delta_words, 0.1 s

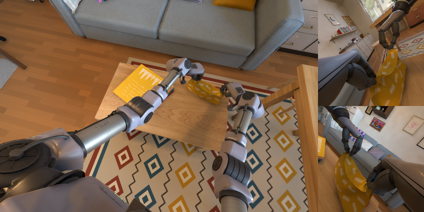R 382 701 368, -10 93 35, -12 -36 92, 0, tips 15 45 121, 21 54 124, 5 56 125, -11 51 122, -29 52 110. L 249 702 457, 36 93 4, -90 36 -24, 0, tips 14 -36 125, 21 -50 125, 5 -48 126, -11 -47 122, -28 -48 109. Base. Camera 1299, 0 93 36, 100 0 0

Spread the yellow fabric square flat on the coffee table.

R left 20 down 35 near 29 tipnear 3 ccw 5 tipright 1 open 1t501507497i500495498m500498499r500501500l500500500 L left 19 down 34 near 30 tipnear 1 cw 6 tipleft 3t503480493i499512495m500506497r500499500l500500500 B500500500
